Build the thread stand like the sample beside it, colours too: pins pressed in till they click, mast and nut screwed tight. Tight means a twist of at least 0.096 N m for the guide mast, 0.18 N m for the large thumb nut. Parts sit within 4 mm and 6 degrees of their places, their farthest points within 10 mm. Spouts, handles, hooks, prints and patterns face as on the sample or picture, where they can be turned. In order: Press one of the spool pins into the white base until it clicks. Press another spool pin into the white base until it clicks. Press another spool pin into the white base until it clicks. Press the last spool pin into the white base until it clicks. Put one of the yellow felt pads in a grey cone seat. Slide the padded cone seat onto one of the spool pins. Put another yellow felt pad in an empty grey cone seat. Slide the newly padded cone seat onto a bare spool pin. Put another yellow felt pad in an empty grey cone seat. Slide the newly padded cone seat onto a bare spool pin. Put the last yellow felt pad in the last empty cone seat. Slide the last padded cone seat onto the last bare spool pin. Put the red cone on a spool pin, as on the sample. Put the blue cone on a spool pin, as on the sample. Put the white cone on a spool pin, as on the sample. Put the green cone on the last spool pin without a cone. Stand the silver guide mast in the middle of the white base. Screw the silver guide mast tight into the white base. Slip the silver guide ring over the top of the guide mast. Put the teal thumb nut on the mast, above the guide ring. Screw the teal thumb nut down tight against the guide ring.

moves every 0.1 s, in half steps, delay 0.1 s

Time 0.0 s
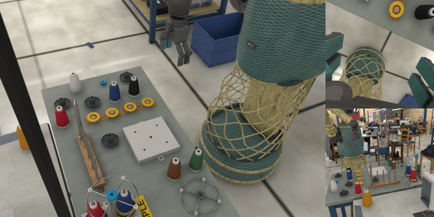C545 R524679502500600500446500584112e547559602

hold
B504500501
B516500505
B530500510
B543501515
B552501518
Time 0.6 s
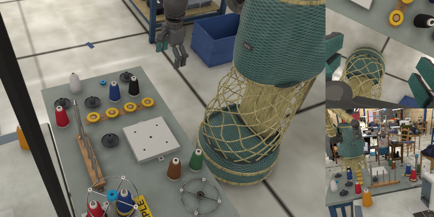C545 R517679492500600500444500583112e537559592

B557501518
B557501518
B554501518
B546501515
B534500511
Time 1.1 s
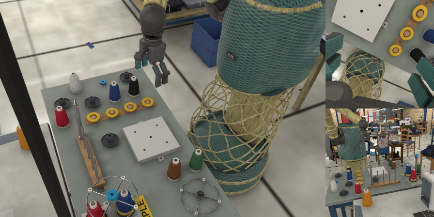C545 R499679466500600501438499579112e513559568

B519500505
hold
hold
hold
hold
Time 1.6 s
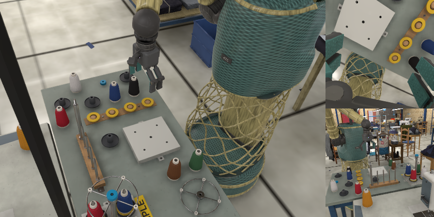C545 R497679463500600500437500578112e509559564

hold
hold
R493500487500496500500
R485502472500492500500
R471506447500488500500
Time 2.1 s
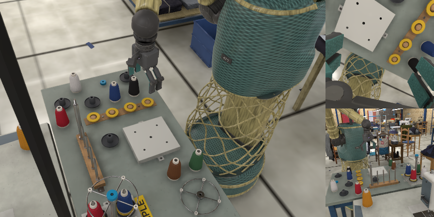C545 R495679460500600500435500576112e508560562

R460504428500482500460
R454506415500478500460e462548436
R451510412500478500460e460554435
R448510411498478501460e465556431
R450510410498478501462e471556432
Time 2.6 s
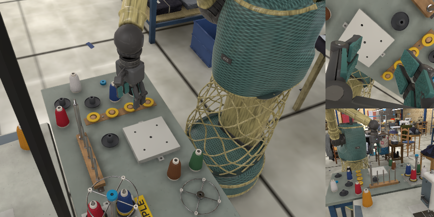C545 R483681438500600501422499563056e499573545

R453512411498478501500e472560431
R451514412498478501500e477564430
R450516410498476501500e480566428
R451518412498476501500e485570425
R452524413498478501500e489576427
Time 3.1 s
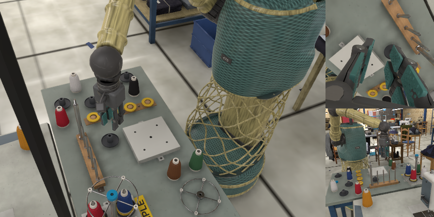C545 R469684414500600501410500544030e492591525

R454528415498480501500e492582424
R456534418498480501500e498584425
R461540429498482504500e501580433
R476542453498488504500
R488532477498494501500
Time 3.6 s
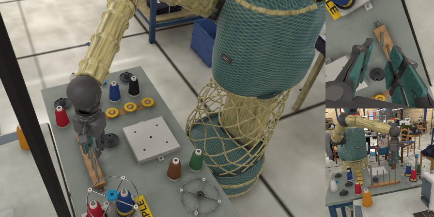C545 R459694394500600501404500529030e492613507

R495514494
hold
R500500500
hold
R500504500
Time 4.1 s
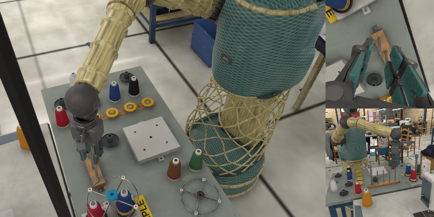C545 R458696393500600501404500528030e491614506

R498526494
R497554490
R497584490
R499598496
R501598502e487544492
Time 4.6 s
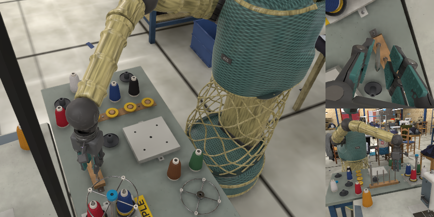C545 R458713392500600501404500528030e490623502

R498586501498500501500e487540492
R498560501e491528494
R503534500e498514497
R503512500e499506498
hold
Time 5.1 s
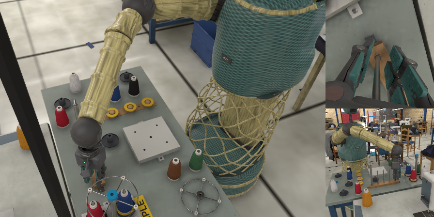C545 R458727392500600500404500528030e488629501

R500504500500500500470
hold
hold
hold
hold
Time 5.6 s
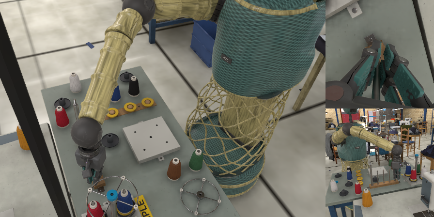C545 R457727392499600500404499528008e489629501

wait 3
R502484499
R503460500
R505430506
R513414515
R531420539e498422546
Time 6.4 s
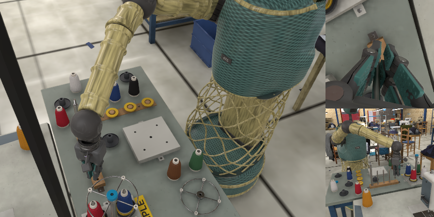C545 R459714393499600500404499528008e490621504

R550438563e494410563
R562456579e497408571
R566470585e501416570
R569482586e505424568
R568488587e507432564
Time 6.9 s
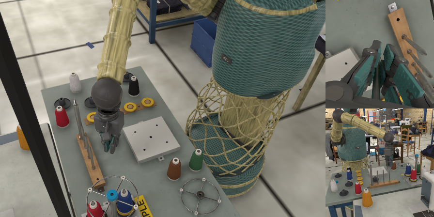C545 R475703414499600499404499528008e490597522

R569496589e507438561
R572502589e509444557
R570506587e513450552
R569510586e515454548
R568516587e516458543
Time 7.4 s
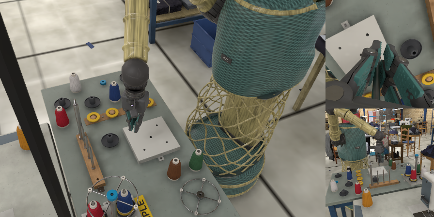C545 R493704437499600499404499528008e493581538

R568524587e519464536
R564534582e519472526
R557542572e517480513
R538542546e510492497
R519534523e505504489
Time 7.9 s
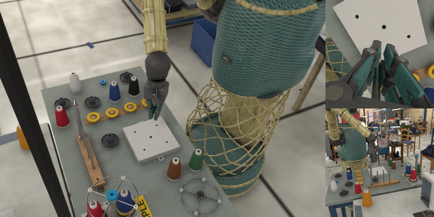C545 R509713457499600500404499528008e498574544

R506520508e499506491
Re499504496
hold
hold
hold
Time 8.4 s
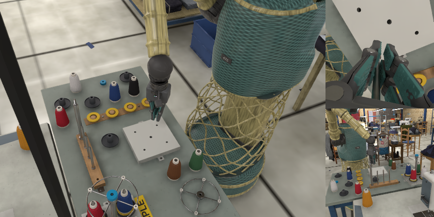C545 R509716458500600500404500528008e498574543

hold
R500520500501500502500
R498540501
R498540501
R498526501
R500518500
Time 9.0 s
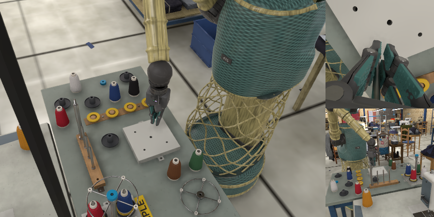C545 R509723458499600501404499528008e498577537

R500520500e493512487
R500528500
R501530502500498500500
R500536503
R500536503
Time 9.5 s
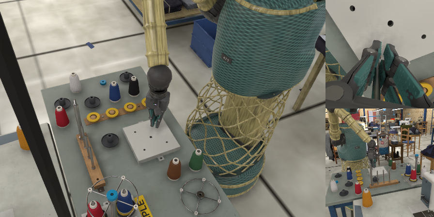C545 R509726458499600501404499527008e498579535

hold
hold
R500526503
R500516503
R500506503
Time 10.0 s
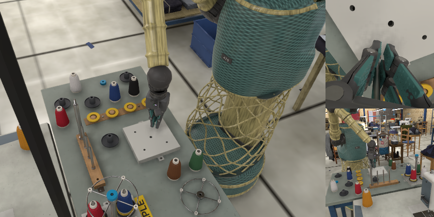C545 R509726458499600501404499527008e498579535

R501498502
R501496502
hold
hold
R500496500500500500522
hold
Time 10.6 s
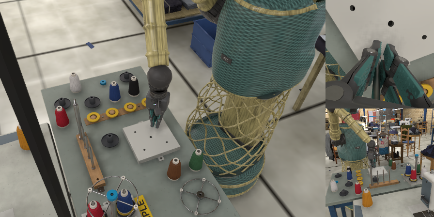C545 R509726458499600500404499527008e498578536

hold
hold
hold
hold
R501492502
R500480500
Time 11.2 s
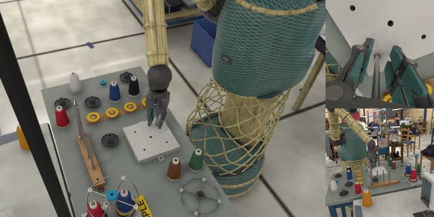C545 R509726458499600500404499527030e498578536

R500462500e499488526
R500444500e499482536
R500430500e503476542
R500424500e506474545
R496422495e504478544
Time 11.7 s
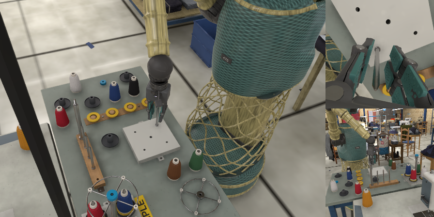C545 R509712458499600500404499527030e499572546

R488424487e501484536
R467436467e493500517
R445450448e482516496
R432464436e478528479
R427474429e477534468
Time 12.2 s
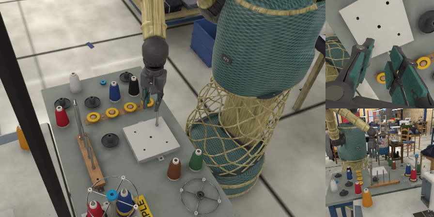C545 R500694450499600500404499527030e496573549

R427480429e476538460
R426484428e478540456
R424490429
R426494428
R425498426
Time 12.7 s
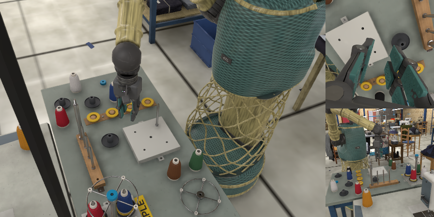C545 R480690431500600501404499527030e491584537

R425502426e483558443
R426508428e482564441
R425514431
R429524433498500501500
R438534438
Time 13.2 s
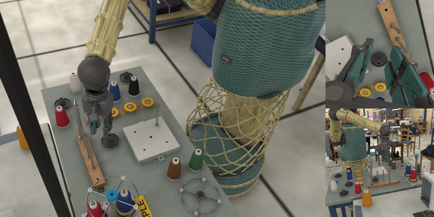C545 R459691411500600501404500527030e487602521

R460538458
R480532480
R495516494
R499504498
hold
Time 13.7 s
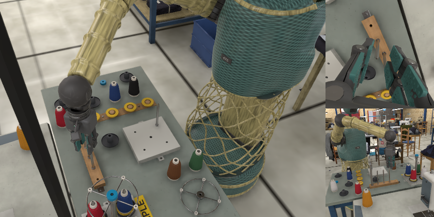C545 R451698404500600501404499527030e486610514

hold
R503516500
R506536501
R506568501e487530492
R500592500e482544488
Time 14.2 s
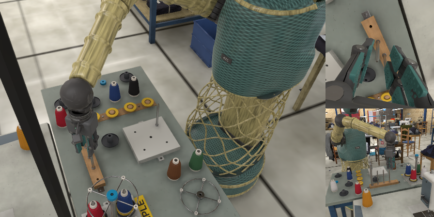C545 R452703404499600500404499527030e485613513

R498600501e485546486
R500588500e489540485
R503560500e492530489
R503534500
R500514500
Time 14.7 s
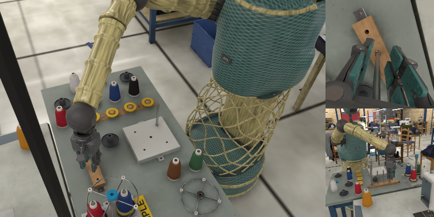C545 R452725404499600501404499527030e483623510

hold
hold
R501500502500500500470
hold
R500498500
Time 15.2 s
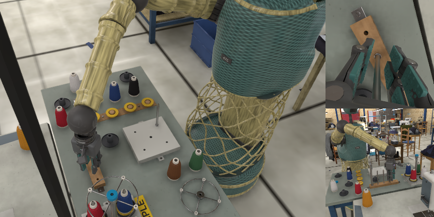C545 R452726404499600500404499527016e482623510

hold
hold
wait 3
R502480499
R506460501
R523444511
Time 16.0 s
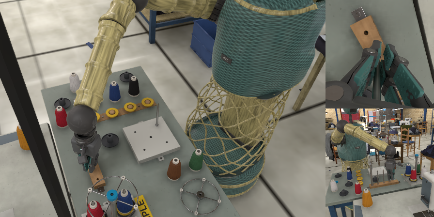C545 R452724404499600500404499527008e483620511

R544440520
R567446531e513432535
R582458539e515430538
R593470544e520432535
R596476544e525434531
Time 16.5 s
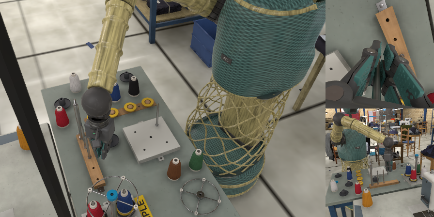C545 R468711411499600500404499528008e488602520

R596482544e527440527
R596486544e528446525
R597492546e528450522
R597496546e530454518
R597502546e534458513
